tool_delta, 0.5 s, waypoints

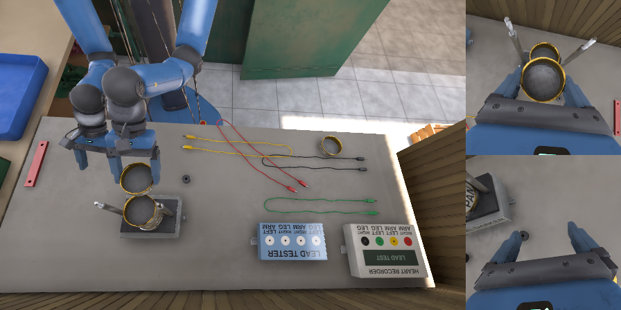R -349 700 227, -8 81 -58, -99 0 14, 94. L -183 556 158, 0 79 -62, -100 0 1, 80. Camera 780, 9 92 38, 100 -10 0

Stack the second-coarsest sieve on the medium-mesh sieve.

R500501500 L531500547500500500490
